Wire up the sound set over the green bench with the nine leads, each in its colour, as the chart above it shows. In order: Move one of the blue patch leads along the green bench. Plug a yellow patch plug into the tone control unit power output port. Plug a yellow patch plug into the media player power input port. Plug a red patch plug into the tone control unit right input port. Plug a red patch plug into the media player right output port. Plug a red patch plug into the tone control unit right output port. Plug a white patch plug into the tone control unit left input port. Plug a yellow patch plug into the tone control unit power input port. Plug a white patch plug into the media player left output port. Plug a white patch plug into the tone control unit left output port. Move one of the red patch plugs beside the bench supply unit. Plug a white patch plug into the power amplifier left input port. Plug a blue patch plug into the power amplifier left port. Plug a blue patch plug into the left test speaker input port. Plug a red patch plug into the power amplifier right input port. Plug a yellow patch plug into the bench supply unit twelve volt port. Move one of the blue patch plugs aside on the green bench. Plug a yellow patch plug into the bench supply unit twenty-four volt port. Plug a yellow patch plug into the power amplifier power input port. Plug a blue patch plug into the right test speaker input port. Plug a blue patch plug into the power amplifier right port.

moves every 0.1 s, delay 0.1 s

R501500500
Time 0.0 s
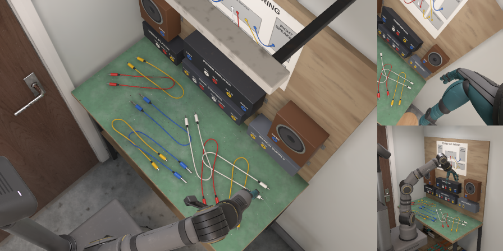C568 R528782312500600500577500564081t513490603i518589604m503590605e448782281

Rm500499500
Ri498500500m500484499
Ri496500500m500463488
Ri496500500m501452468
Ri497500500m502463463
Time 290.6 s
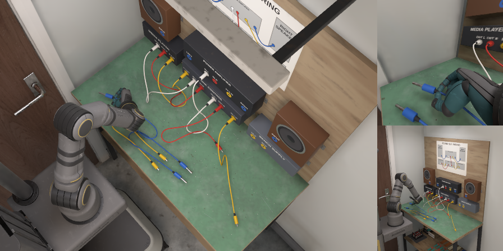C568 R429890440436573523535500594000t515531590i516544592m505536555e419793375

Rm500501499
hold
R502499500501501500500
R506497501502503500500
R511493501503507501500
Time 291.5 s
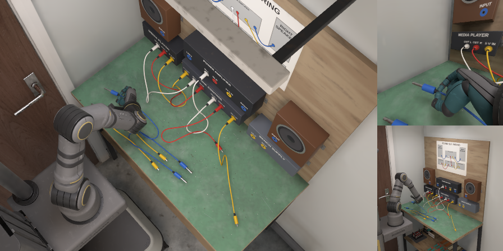C568 R434886441438571534544496589000t515531590i516544592m505537553e420792373

R532479505508521501500
R531480505508522501500
R528481504506522500500
R523484504504523500500t501509495i502491494
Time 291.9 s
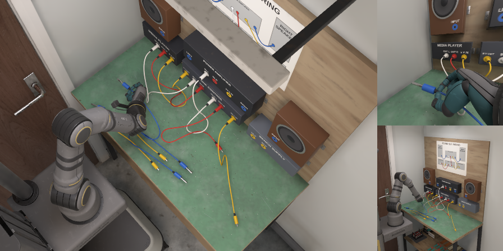C568 R445879444448566554565489575000t515531590i516544592m505537553e419789369

R519486504502523499500t501511494i502489493
R517488503501523499500t501509495i502491494m500501499
R516489503500523499500t501511495i502489493
R516488503500523500500t502513493i503487491
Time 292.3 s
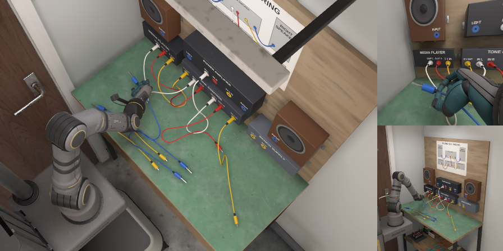C568 R454874446468564570585486551000t515531590i516544592m505538553e416787365

R516488503500524500500t502514492i503486490e484497496
R516488503500524500500t502516491i503485489
R514488503500524500500t503518489i504483487
R514488503500523500500
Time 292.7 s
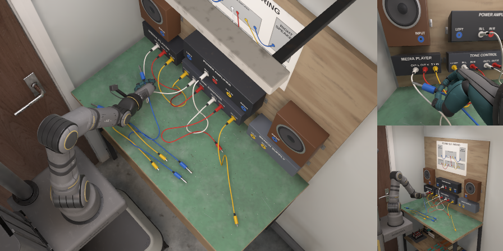C568 R460870447489564576596486525000t515531590i516544592m505538552e411786363

R513488502500523500500
R513489501500524500500
R514487500499524501500
R514485499497523503500
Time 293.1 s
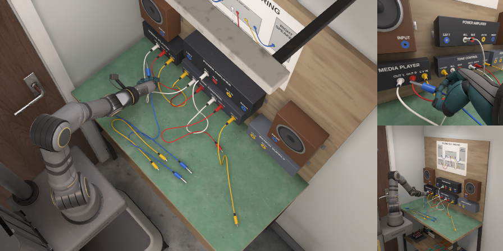C568 R465865448511564576599487497000t514532590i516543591m505538552e406786363

R514483497496522505500
R513482496496522507500
R512482493496522509500
R511482492496521510500t503516491i504485489
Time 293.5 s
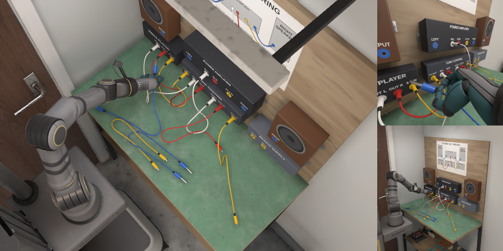C568 R470859447526568568595492471000t514532590i516543591m505538552e403786364

R510482491496521511500t502515492i503486490
R510481490497521511500t502512494i503488492
R511477488497521511500t502511494
R514473485498520511500t502508496i502492495
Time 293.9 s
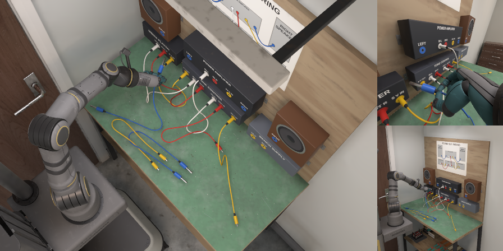C568 R474853444533575557585502448000t514532590i516543592m505538552e405786364

R516469483499518511500t502510495i502490493
R517469483500516511500t502509496i502491494
R517474488500513509500t502508496i502491495
R516482495500509506500
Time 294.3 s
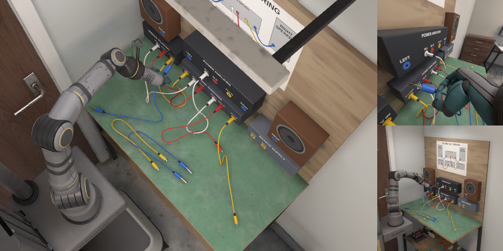C568 R478844438535580549573510432000t514531590i516543592m505538552e408786363

R515490502500505503500
R514496506
R510500506500501500500t502510495i502490493
R507500504t502509496i502491494
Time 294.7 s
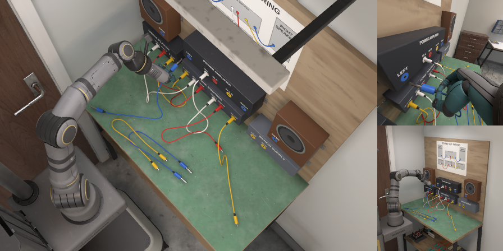C568 R484839438534582547566514426000t514531590i516543592m505538552e409787367

R504500502
hold
hold
R501500500
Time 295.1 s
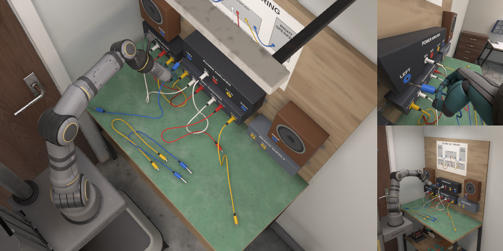C568 R485839439534582546566514426000t514531590i516543592m505538552e410788369

hold
hold
R501499500499503501500
R502499501498506502500
R502500502497509503500
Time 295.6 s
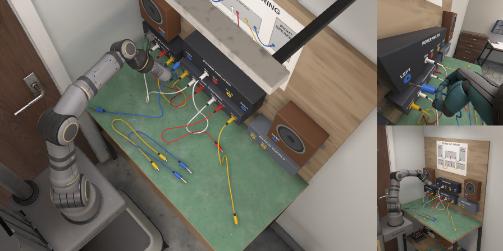C568 R485839439535582546565514426000t514531590i516543592m505538552e410789369

R502500502497510504500
R502500501498509503500
R503500501498506502500e508506508
R502500500499503501500
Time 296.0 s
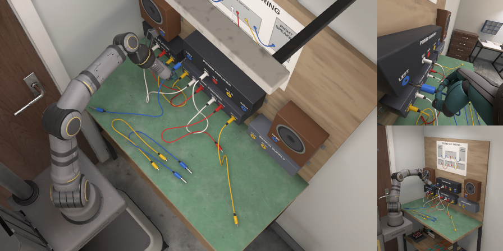C568 R486839440536585539556514418000t514531590i516543592m505538552e411792375

R502499500500502501500
hold
hold
hold
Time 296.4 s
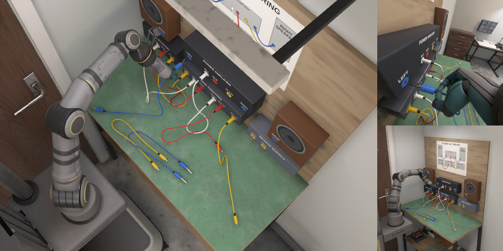C568 R486839440537585537553514416000t514531590i516543592m505538552e413793376

hold
R503500501
R504500502e507502503
R505500503e509503503
R505499503e508503502
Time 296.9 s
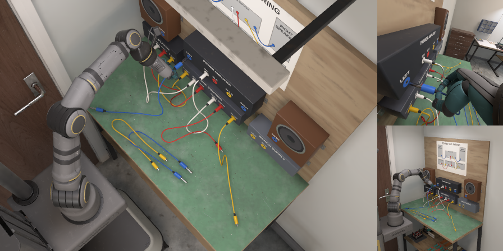C568 R487840441536585537553514416000t514531590i516544592m505538552e414793377

R505499503500501500500e506503504
R505500503
R505500503500500500500
R506500504501499499500
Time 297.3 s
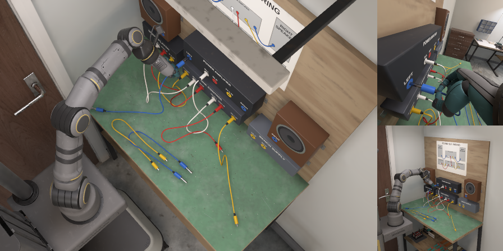C568 R488840442537585537552514416000t514531590i516544592m505538552e416794378

R506499504501498498500
R507499504501498498500e505501499
R506500504501498498500
R507500505502498498500
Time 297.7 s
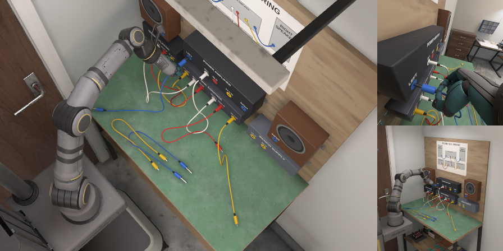C568 R490840443538585538554513417000t514531590i516544592m505538552e417795378

R507501507502498498500t503511494i503489492
R507501507502498498500t503513493i503487491
R506500507t503515492i503486490
R508501507t504516491i504484488
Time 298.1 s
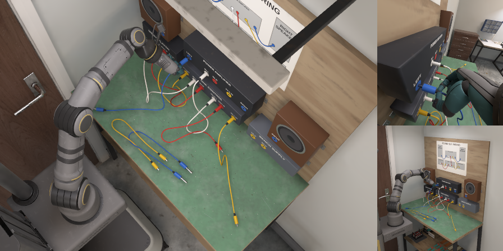C568 R491839445539583541556514418000t513532589i516544592m505538552e418795378

R509501508t505517490i504483487
R510501509t505517490
R509502509
R507502509
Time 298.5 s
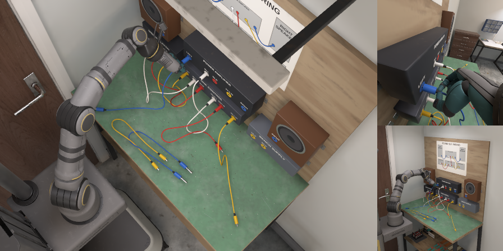C568 R493840447539582541556514419000t512532589i516544592m505538552e419797380

R506501507
R505501506
R504501503
R503500499e503496494
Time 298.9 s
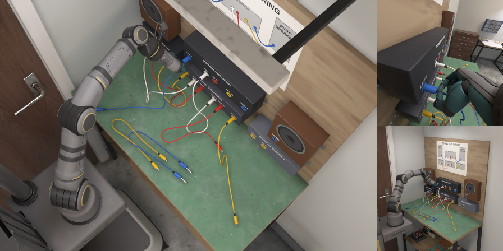C568 R494840447539582541556514418000t512533589i516544591m505538552e420798381

R501500498
R500500496
R499500497
hold
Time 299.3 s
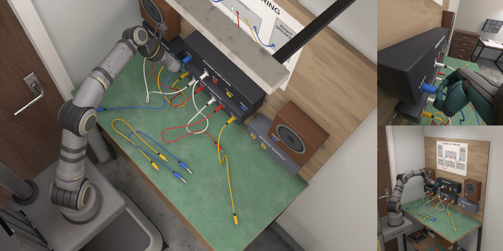C568 R493840447539582541557514419000t513532589i516544591m505538552e421796379

Rt504513493i503486491
Rt503510495i502489493
Rt503512494i503487492
Rt503510495i502489493
Rt502506496i501494495m500499502
Rt502498499i500504498m500499506
Rt501493502i499510500m500498507
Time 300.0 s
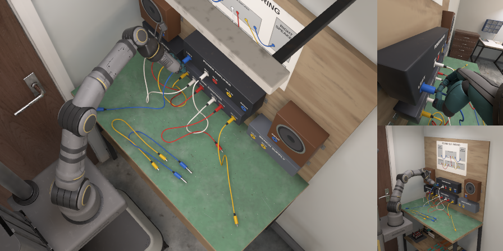C568 R493840447539582541557514419000t513531590i516544592m505538552e420796379

Rt501492502i499511500m500499507
Rt500493501i499509501
Rt500497499i499504500m500501503
Rt500500499
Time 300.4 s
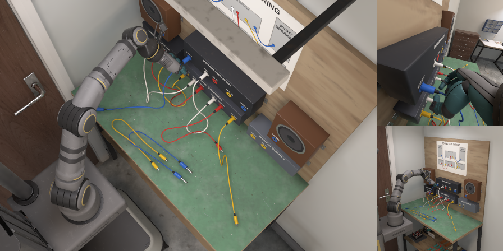C568 R493840446539582541557514419009t515524591i515554592m505536560e420796379

R500498499
R498490497i500499500m500500501
R494483495500499499500
R489483496499496497500
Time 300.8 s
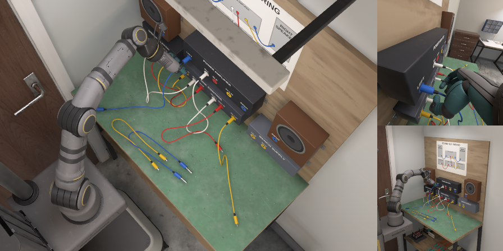C568 R493838446539582541557514419010t515524590i514555592m505537562e420796378

R483491499499492494500
R478503503499488491500
R474511506499485488500
R471516508499483487500
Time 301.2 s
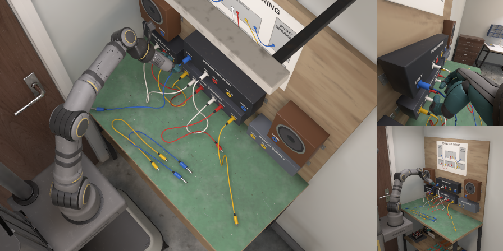C568 R486836446541580545566508425009t515524590i514555592m505537562e416792373

R470517509499483486500
R470518508500483486500
R472518508501482486500
R475516507502481488500
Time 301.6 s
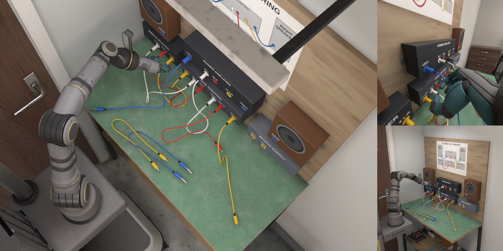C568 R476841449544572553580495440009t515524590i514555592m505537562e411788368

R479514506503481490500
R483512504503480491500
R485510504503480492500
R486510504503479492500
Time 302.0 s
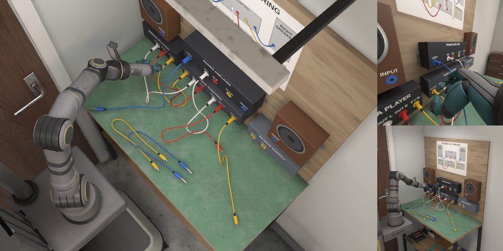C568 R469846452540566564590486458009t515524590i514555592m505537562e408786363

R486510504504479493500
R487510503504479493500
R486510503505479493500
R487509503505479493500
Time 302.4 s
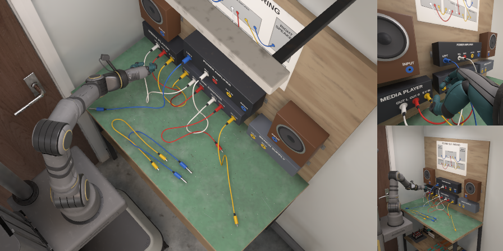C568 R462850454527559577596477484009t515524590i514555592m505537562e408784360

R487509503506479494500
R488510503506479494500
R488511502507479495500
R488511501507479495500
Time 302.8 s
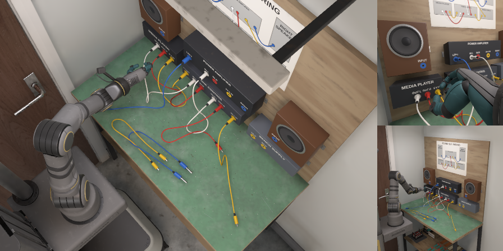C568 R458852455513552584596471504009t515524590i514555592m505537562e409784359

R488510500507479496500
R488510499505478498500
R489511498502478499500
R489511497499478501500
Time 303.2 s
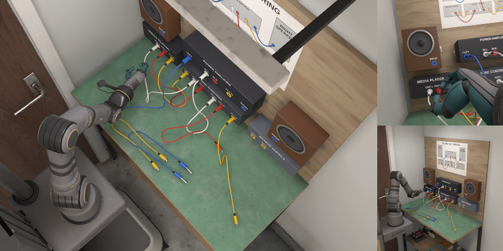C568 R453856456493545589590465525009t515524590i514555592m505537562e412785362

R490511496496478502500
R490512494494478502500
R491512493493478502500
R491512492493478501500
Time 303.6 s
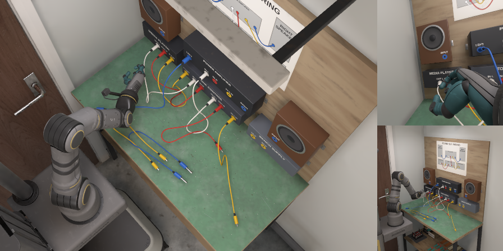C568 R447861454467549581580468552009t515524590i514555592m505537562e415786364

R492512492493478501500e508505508
R492513491493478501500
R492512491493478500500
R492512490493478500500
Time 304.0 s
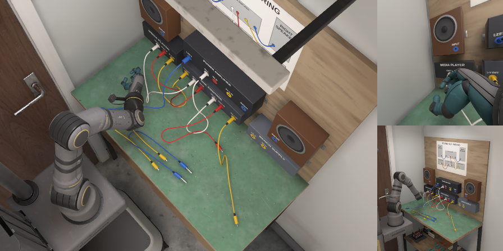C568 R443865450447554565563474573009t515524590i514555592m505537562e418788366

R491512490493478499500
R490514490493478499500
R489516489492479498500
R486519486491480497500
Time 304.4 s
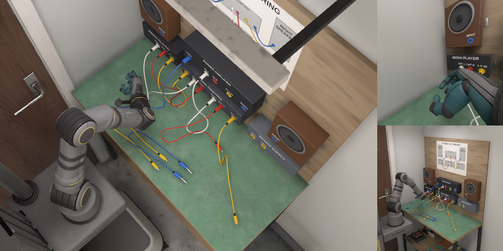C568 R439870446433560544541481589009t515524590i514555592m505537562e422790369

R483522483490480496500
R480524481490480495500
R479524481490481494500
R481523483490482494500
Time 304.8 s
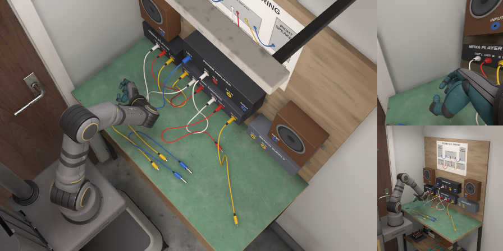C568 R433879440428567519518490598009t515524590i514555592m505537562e423793373

R483521485491484494500
R485523488494488496500
R485525491497493497500
R488523495
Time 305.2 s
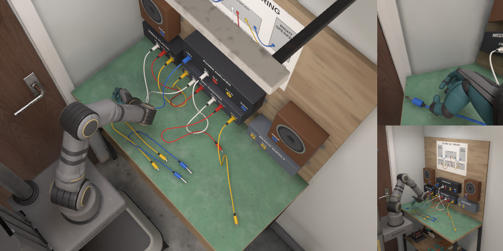C568 R427887434431573500499499600009t515524590i514555592m505537562e423795376

R492518498
R496511499
R498506500
R499503500
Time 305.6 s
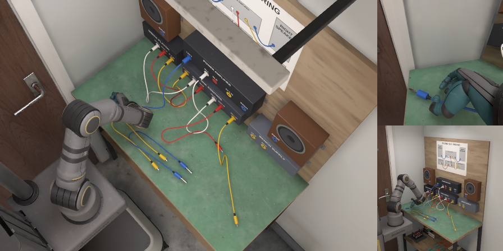C568 R424893433432573499498500600009t515524590i514555592m505537562e423797379

hold
hold
hold
R495504499500499500500
R489508499
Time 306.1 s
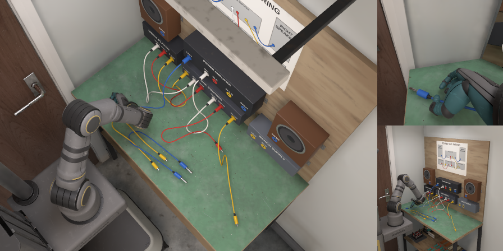C568 R423894433432573499498500600009t515524590i514555592m505537562e423797379

R487511499
R490511499
R495511499
R498509500
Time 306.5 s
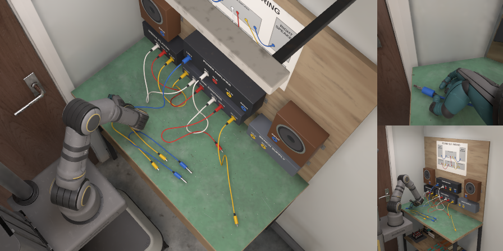C568 R419898433432573498497500600009t515524590i514555592m505537562e423799381

R500506500
hold
hold
Rt500502500i500497500
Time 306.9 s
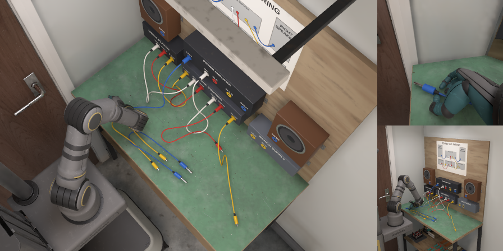C568 R419900433432573498497500600009t515524590i514555592m505537562e423800382

Rt500504500i501495500
hold
R500500499t500503500i501495500
Rt500502500i500495500
Ri500495500
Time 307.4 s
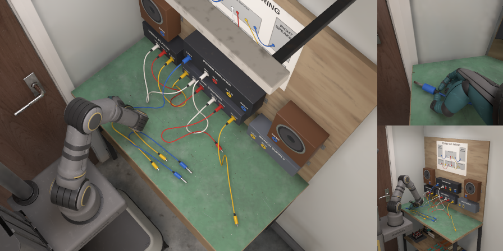C568 R419900433432573498497500600003t515528590i516549592m505537562e423800382

Rt500502500i501495500
Rt500503500i501495499
Rt500499500i501495499
Rt500504498i500496497
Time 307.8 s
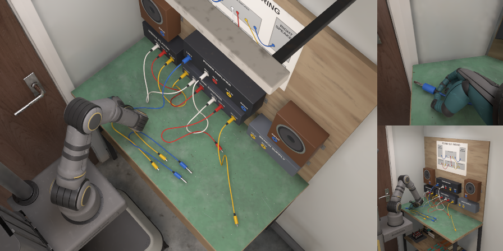C568 R419900433432573498497500600000t515529591i516545592m505537562e423800382

Rt501511494i502490493m500500498
Rt502517491i503486489m500500497
R501499500t501512494i502490493
R502495500t501508497i502492496m500500497
